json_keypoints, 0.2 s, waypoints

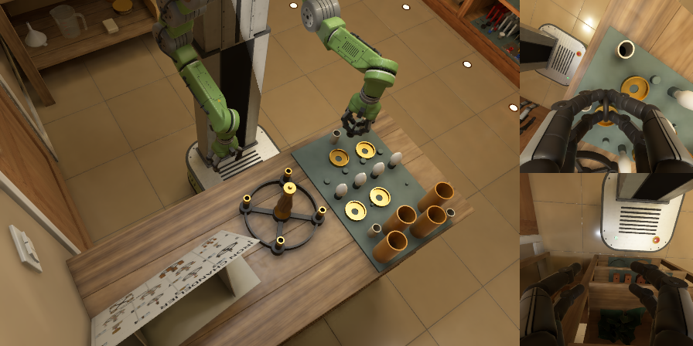R 171 -185 702, 0 0 -100, -8 100 0, 70, tips 18 -43 147, 18 43 147, -18 43 147, -18 -43 147. L 399 167 963, 1 0 -100, 87 49 0, 1, tips 18 8 146, 18 -10 146, -18 -10 146, -18 9 147. Base. Camera 833 -576 2029, -36 31 -88, 53 84 8
{"right": {"points": [171.0, -184.4, 821.9, 175.1, -229.7, 702.1, 167.7, -140.1, 701.7], "thumb": [18.4, -43.4, 146.9], "index": [18.4, 42.5, 146.8], "middle": [-18.4, 42.5, 146.8], "ring": [-18.4, -42.5, 146.8]}, "left": {"points": [398.2, 167.3, 1083.3, 408.2, 172.0, 963.4, 389.6, 161.7, 963.3], "thumb": [18.4, 7.5, 145.8], "index": [18.4, -9.8, 145.9], "middle": [-18.4, -9.6, 146.2], "ring": [-18.4, 9.1, 146.6]}, "base": [0.0, 0.0, 0.000]}

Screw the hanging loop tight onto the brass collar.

{"right": {"points": [171.3, -184.6, 821.8, 175.4, -230.0, 702.0, 168.0, -140.2, 701.6], "thumb": [18.4, -43.2, 146.9], "index": [18.4, 42.9, 146.8], "middle": [-18.4, 42.9, 146.8], "ring": [-18.4, -42.9, 146.8]}, "left": {"points": [416.3, 146.8, 1112.1, 424.9, 152.7, 992.1, 409.1, 140.3, 992.0], "thumb": [18.4, -4.4, 139.8], "index": [18.4, 8.2, 136.8], "middle": [-18.4, 10.4, 136.2], "ring": [-18.4, -10.9, 136.6]}, "base": [0.1, 0.0, 0.000]}
